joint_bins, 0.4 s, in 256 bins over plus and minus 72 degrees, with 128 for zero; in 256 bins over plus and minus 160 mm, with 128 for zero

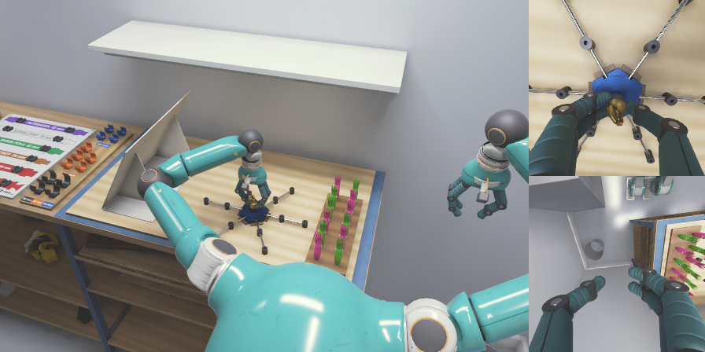R joints 167 92 -85 109 128 -115 -30, 358 -272 330, 16 1 -99, 0 100 1, 31, tips 0 -25 145, 12 24 147, -12 23 147. L joints 88 85 -42 110 -81 101 142, 476 313 67, 0 -2 -100, -7 100 -2, 18, tips 0 19 144, 12 -15 146, -12 -17 146. Torso joints 370. Base. Camera -486 -124 975, 74 30 -60, 38 -92 0

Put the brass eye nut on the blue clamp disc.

128 128 128 128 128 128 128 63 128 128 128 128 128 128 128 128 128 126 126 131 126 127 132 49 7 128 127 127 128 129 128 128 129 127 128 128 128 128
